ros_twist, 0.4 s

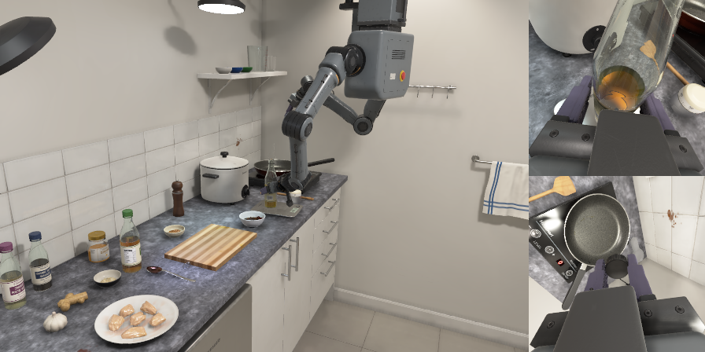R 502 -47 406, 52 2 -85, 85 10 52, 32. L 366 272 98, 83 -32 -45, -36 -93 0, 70. Base. Camera -827 1715 708, 62 -73 -28, -76 -65 1

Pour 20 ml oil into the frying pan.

right_twist: {linear: {x: 0.000, y: 0.000, z: 0.000}, angular: {x: 0.00, y: 0.00, z: 0.00}}
right_gripper: {position: 0.000}
left_twist: {linear: {x: 0.000, y: 0.000, z: 0.000}, angular: {x: 0.00, y: 0.00, z: 0.00}}
left_gripper: {position: 0.070}
cmd_vel: {linear: {x: 0.000, y: 0.000}, angular: {z: 0.000}}
